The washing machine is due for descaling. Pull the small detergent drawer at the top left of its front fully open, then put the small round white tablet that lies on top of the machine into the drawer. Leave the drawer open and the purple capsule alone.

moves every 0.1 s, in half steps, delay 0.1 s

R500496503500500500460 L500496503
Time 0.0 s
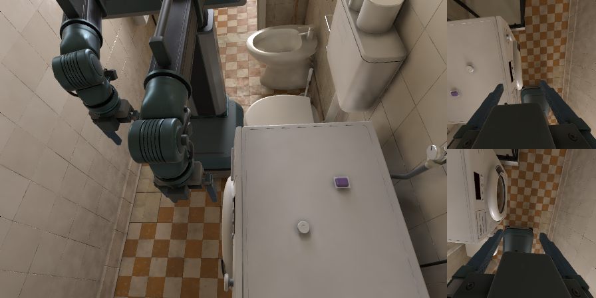C559 R426637340500600500400500503080e419574365 L468637298500600500400500503080e469574324

R506496505499500496460 L501496519
R517496510500500490460 L504496546
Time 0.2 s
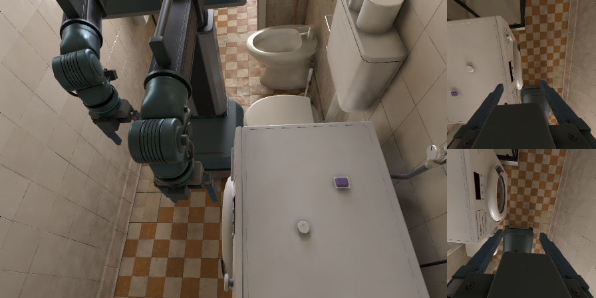C559 R426637340500600500400500503080e419574365 L468637298500600500400500503080e469574324

R529494516502498482500 L510496576
R537492520502498476500 L518496598498498501500
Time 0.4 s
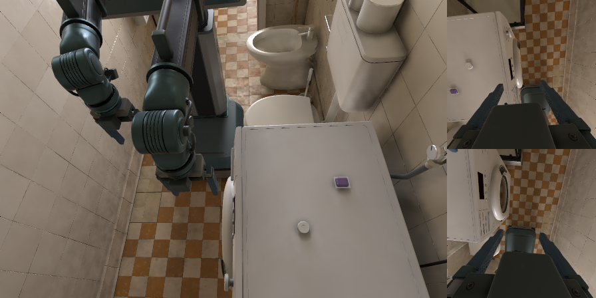C559 R429637342507600501400507502064e418574366 L469637307500600500400500503080e470574333

R541490522501498474470 L529496605497494500500
R542486521501498474500 L537496606499492498500
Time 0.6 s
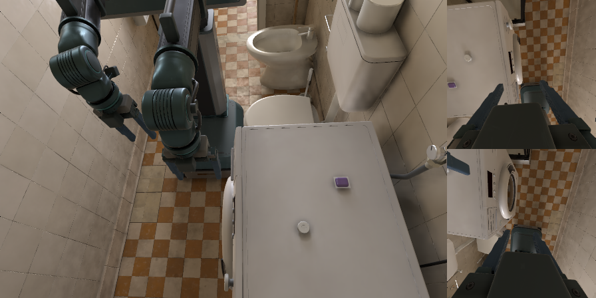C559 R433636344514599502401514502043e418574367 L471637315500600499400500502080e471574338

R542484521502498472500 L546496602500492500500
R541480520502498472500 L554496596498490501500
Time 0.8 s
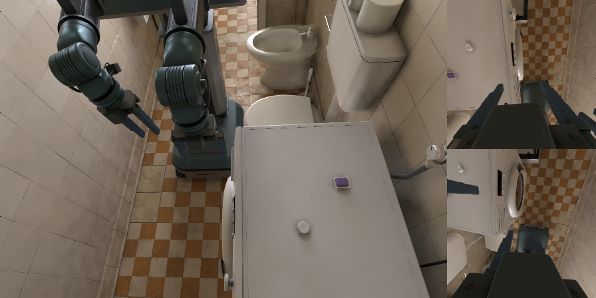C559 R437635346523597502403523501034e417574368 L475637326500600499400500499080e474574350

R541478520500498473500 L561496592497488500500
R540476521500498473500 L566496588497486500500
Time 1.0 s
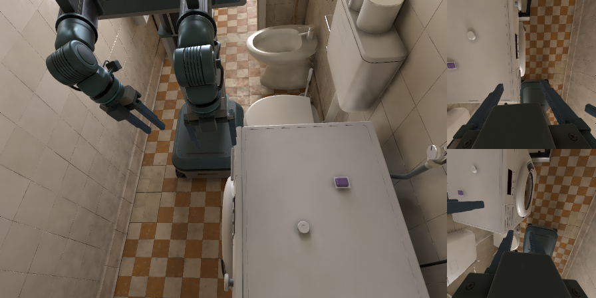C559 R442633348533594503406533500034e415574370 L481637336500600498400500495080e479574361

R538472519500500473500 L572496583497484500500
R537470518500500473500 L576496578496482498500
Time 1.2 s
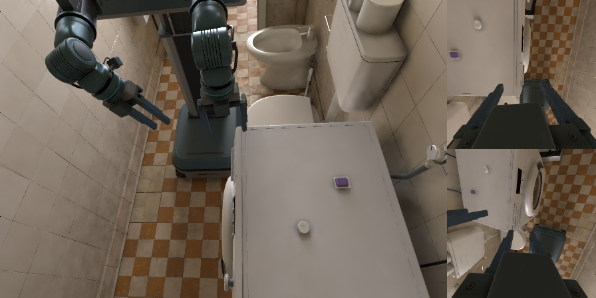C559 R446631350542591504409542500034e414574372 L488637345500600496401500490080e484574371

R537468518500500473500 L581496575496480498500
R536466519500500473500 L584496575494478499500
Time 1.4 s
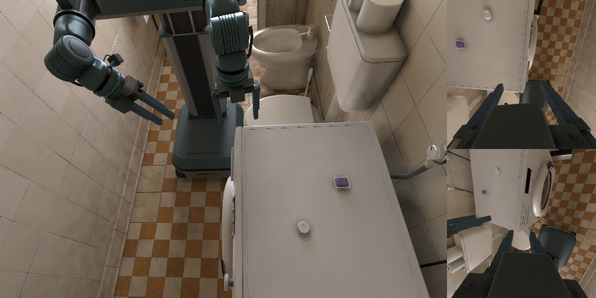C559 R450628352551586504414551500034e412574373 L497637353501600495401500483080e490574380

R532464517499500474500 L585496570494478499500
R532460517499500471500 L587496570495476496500
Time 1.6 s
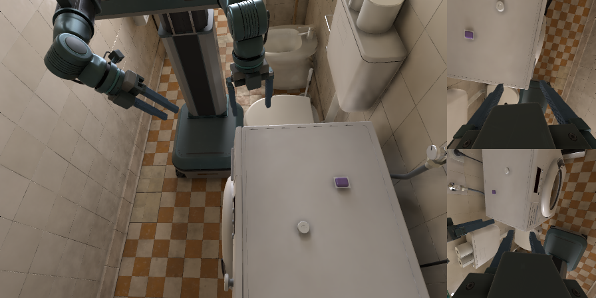C559 R454625353559581504419559500034e411574375 L506637361501600493403499475080e497574388

R531458515500500473500 L588496567495476496500
R529456516500500473500 L589496566495474496500
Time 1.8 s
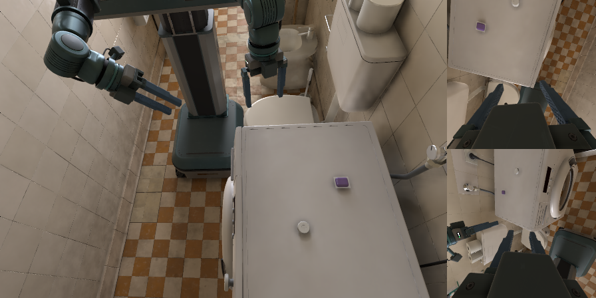C559 R457621355567574504426567500034e410574377 L515637368503600491406500466080e503574396

R526454516497502472500 L589496566495474496500
R525452514497502472500 L588496567495474496500
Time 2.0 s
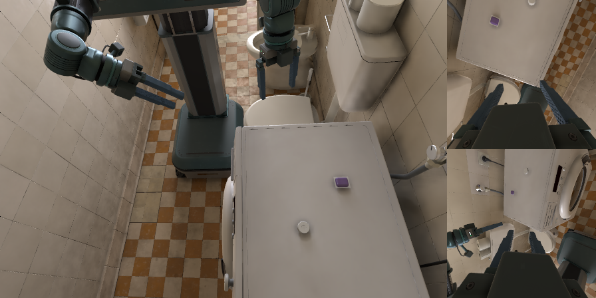C559 R460617356574568504432574501034e409574378 L525636375504599489409500458080e510574404

R522450514497502472500 L588494567494474495500
R519450513499502474500 L589494569494472495500
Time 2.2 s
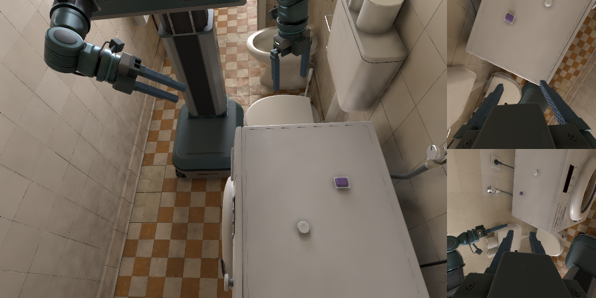C559 R463612358580560503440580500034e408574380 L534636382506599488414499449080e516574411

R517448513499502474500 L587496570495472494500
R515446511497502472500 L586494571496472495500
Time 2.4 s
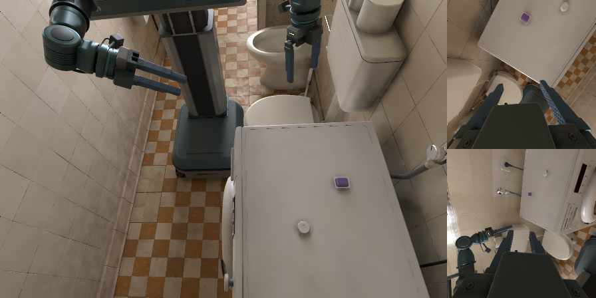C559 R465607359585552502448585501034e407574382 L544636390509599486420499440080e521574418

R513444511497502472500 L583494574496474495500
R510442510499504471500 L582494576495472494500
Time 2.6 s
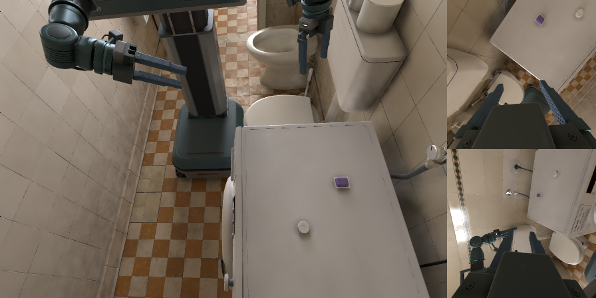C559 R466601360590543501457590500034e406574383 L553636397512598486426499433080e527574424

R507442510500504473500 L580494578495472494500
R505442511497504472500 L577494580497472492500
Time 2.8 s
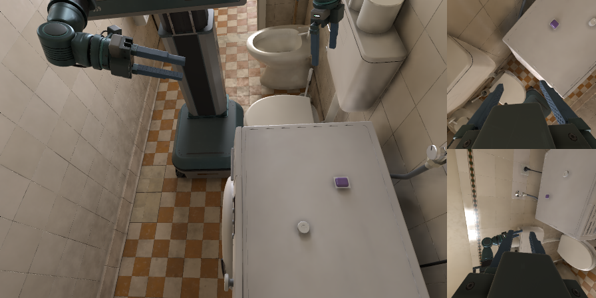C559 R468596361594534499466594501034e404574385 L561635406516598485433499425080e532574431

R504446509497504475500 L568494574498476494500
R500456507498502480500 L554496562498480494500
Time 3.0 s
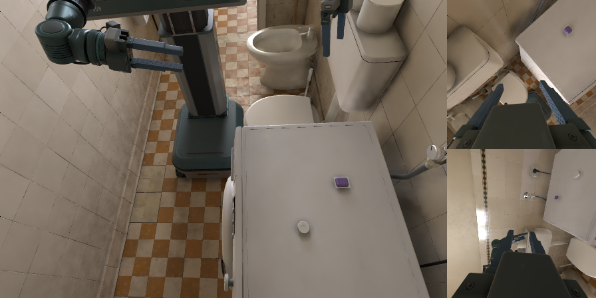C559 R468590362597525498475597501034e403574387 L570635414519597486441500419080e536574437

R498470504499502486500 L535496542499488496500
R497484502 L513496518500494497500
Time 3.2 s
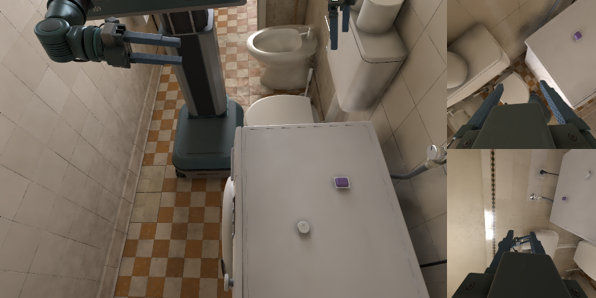C559 R468586362598519497481598500034e403574388 L575635420521597486446500416080e539574442

hold
L497496500500500500500
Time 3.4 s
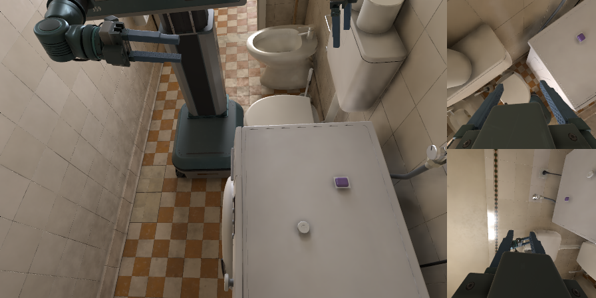C559 R468585362598517497483599501034e402574389 L576635421522597486448500415080e540574443

L498498501
hold
hold
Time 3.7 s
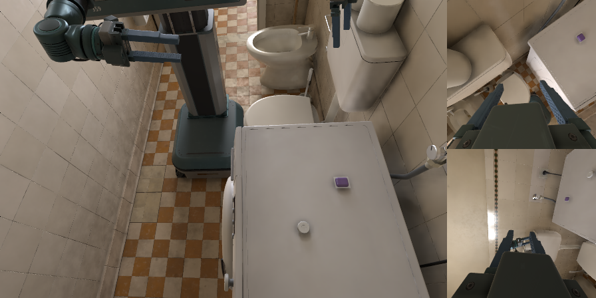C559 R468585362598517497483599501034e402574389 L576635421522597486447500415080e540574444

hold
R497498502
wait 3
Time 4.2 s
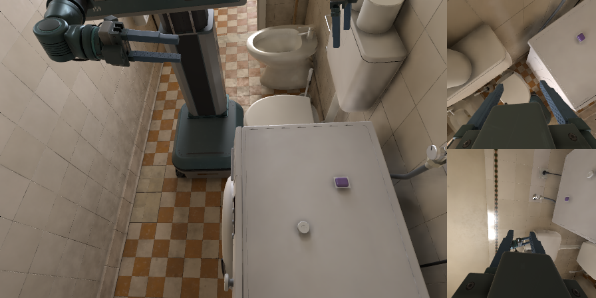C559 R468585362598517497483599501034e402574389 L576635421522597486447500415080e540574444

hold
R498504504e500506500 L498504501e500506500
R498510504e500514500 L498510501e500514500
R498518501e500520500 L498518501e500520500
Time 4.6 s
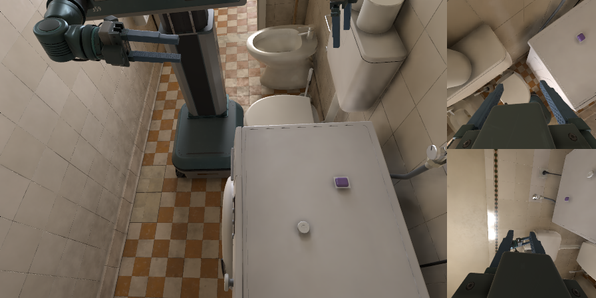C559 R468586362598517497483599501034e402574389 L576635421522597486447500415080e540574443

R498524501e500526497 L498524501e500526500
R498530501e500534500 L498530501e500534500
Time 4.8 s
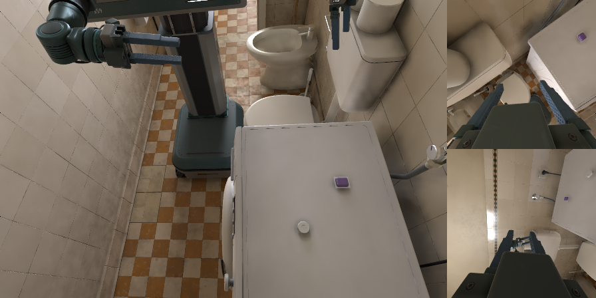C559 R468587362598517497483599501034e402576389 L576637421522597486447500415080e540576443

R498536501e500538500 L498536501e500538500
R498544501e502542499 L498542501e502542499
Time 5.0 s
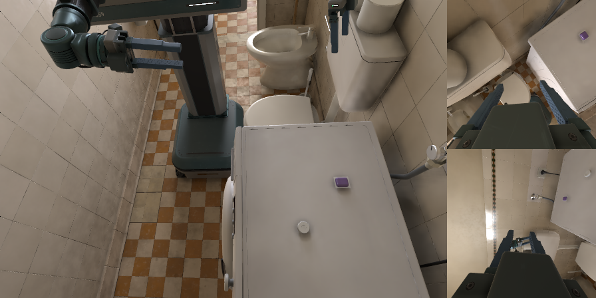C559 R468591362598517497483599501034e402580389 L576641421522597486447500415080e540580443

R498550501e502544499 L498550501e503544498
R500554503e502546499 L500556503e505546496
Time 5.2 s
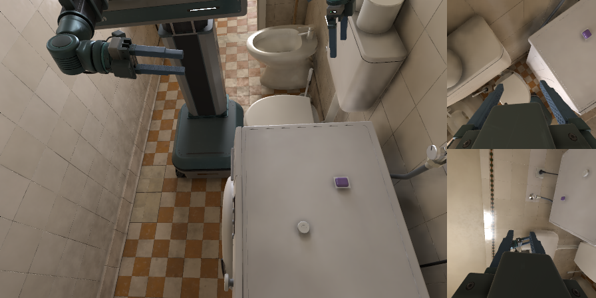C559 R468597362598518497482598501034e402587389 L576646421522597486447500415080e541587443

R500554503e502544499 L500556503e505544496
R498550501e500544500 L498554501e502544499
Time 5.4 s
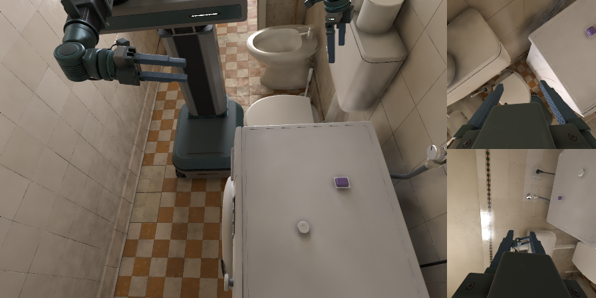C559 R468601362598518497482598501034e402590389 L576650421521597487447500415080e541590443

R498548501e499544498 L498554501e502544499
R497546502e499544498 L498554501e500544500
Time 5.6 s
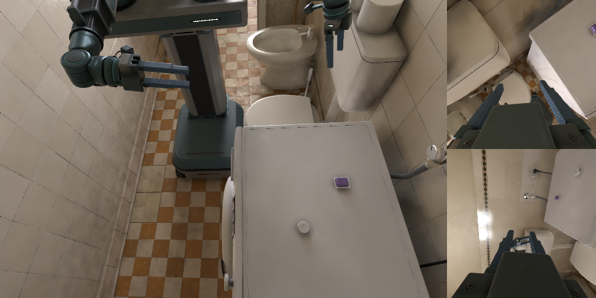C559 R468607362598519497481598501034e403594389 L576655421521597487447500415080e541594443

R497548502e500544500 L498556501e502544499
R498548501e499544498 L498554501e502544499
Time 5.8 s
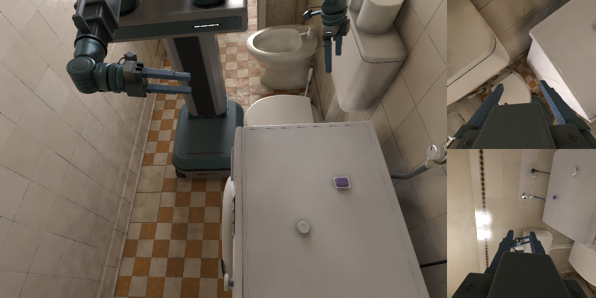C559 R468612362598519497481598501034e402600389 L576660421521597487447500415080e541600443

R498548501e502544499 L498554501e502544499
R498548501e502546499 L498554501e500546500
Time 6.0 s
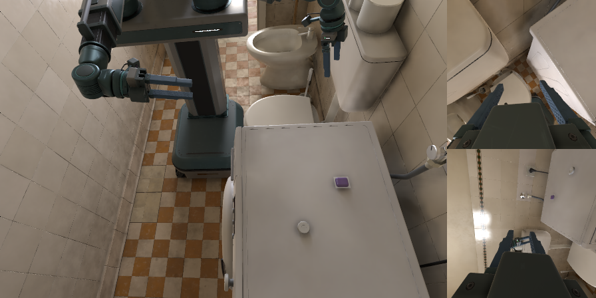C559 R468617362598519497481598501034e402604389 L576665421521597487447500415080e541604443

R498548501e500544500 L498554501e502544499
R498548501e502544499 L498556501e502544499
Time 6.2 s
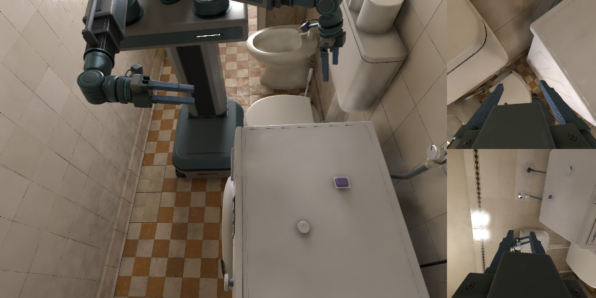C559 R468622362598519497481598501034e402609389 L576670421521597487447500415080e541609443

R498550501e500546500 L498556501e502546499
R500546503e500544500 L500552503e500544500
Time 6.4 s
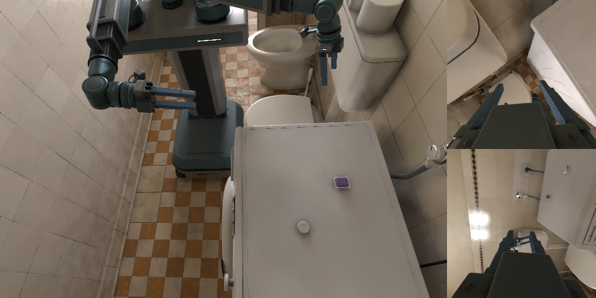C559 R468628362598519497481598501034e402617389 L576677421521597487447500415080e541617443

R500546503e500544500 L500554503e500544500
R498548501e500544500 L498554501e502544499
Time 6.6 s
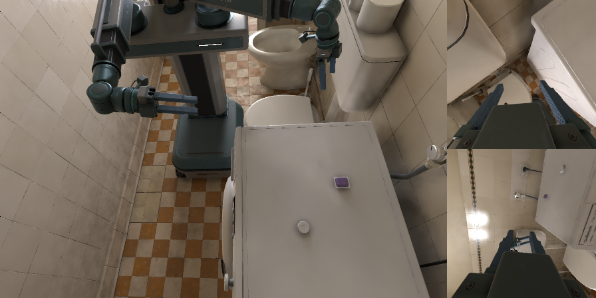C559 R468632362598519497481598501034e402620389 L576680421521597487447500415080e541620443

R498550501e499546498 L500556500e503546498
R498546501e499544498 L500552500e500544500
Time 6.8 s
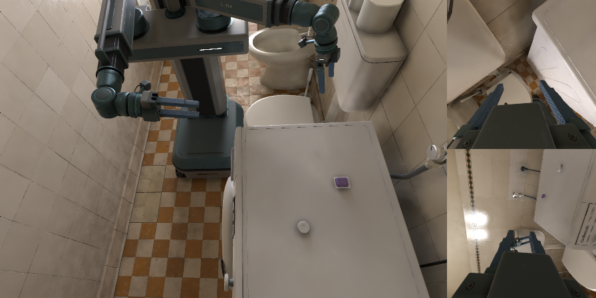C559 R468637362598519497481598501034e402624389 L576685421521597487447500415080e541624443

R498546501e500544500 L498552501e500544500
R498546501e500544500 L498552501e500544500
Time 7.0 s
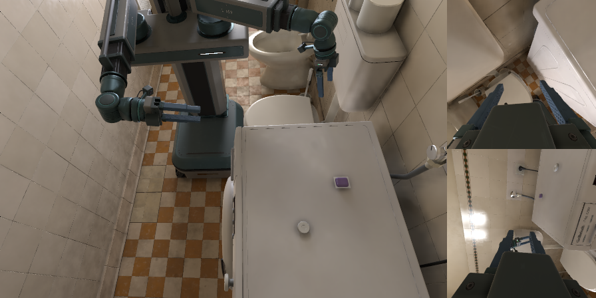C559 R468642362598519497481598501034e402630389 L576690421521597487447500415080e541630443

R498546501e500544500 L498552501e502544499
R498548501e500544500 L498554501e502544499
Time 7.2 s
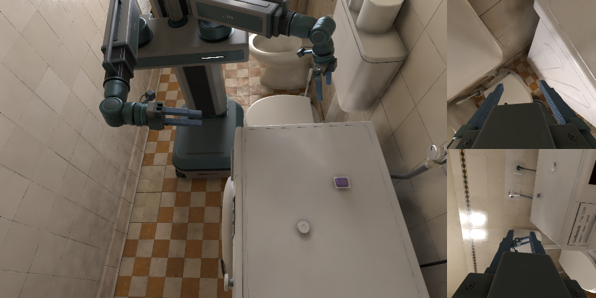C559 R468646362598519497481598501034e402634389 L576695421521597487447500415080e541634443

R498550501e500544500 L498556501e502544499
R498548501e500544500 L498554501e502544499
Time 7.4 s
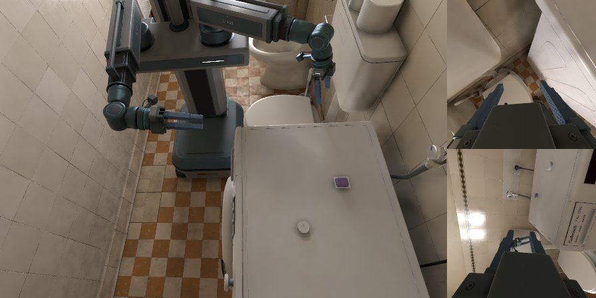C559 R468653362598519497481598501034e402642389 L576702421521597487447500415080e541642443

R500548503e500544500 L498554501e502544499
R500546503e500546500 L498552501e500546500
